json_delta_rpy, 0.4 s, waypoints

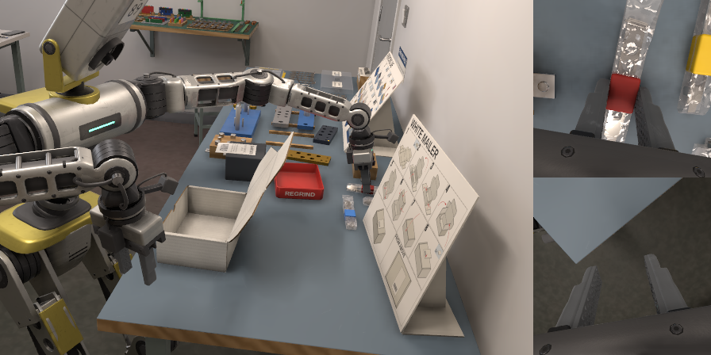R 408 -226 139, 1 18 -98, 100 -3 0, 44. L 537 576 19, 23 7 -97, 30 -95 0, 27. Base. Camera 936 -789 677, -42 80 -43, 87 49 7

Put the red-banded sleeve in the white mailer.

{"left": {"position": {"x": -3.3, "y": -1.3, "z": 14.0}, "rotation": {"roll": 0.1, "pitch": 0.0, "yaw": -0.1}, "grip": 0.18}, "base": {"forward": -0.2, "left": -0.1, "turn_left": 0.0}}
